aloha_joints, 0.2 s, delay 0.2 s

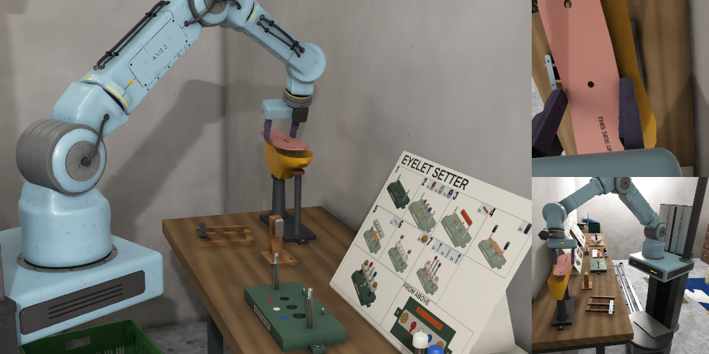R joints -3 46 -6 74 18 61 83, 718 73 1040, 21 37 -90, 87 -49 -1, 54. Torso joints 582. Base. Camera -543 -1035 1341, 71 67 -24, 69 -73 1
[-0.060, 0.810, -0.106, 1.299, 0.317, 1.059, 1.448, 0.76, 0.582, 0.000, 0.000, 0.000]

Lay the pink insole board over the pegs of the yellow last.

[-0.067, 0.871, -0.118, 1.187, 0.290, 1.110, 1.467, 0.62, 0.582, 0.000, 0.000, 0.000]
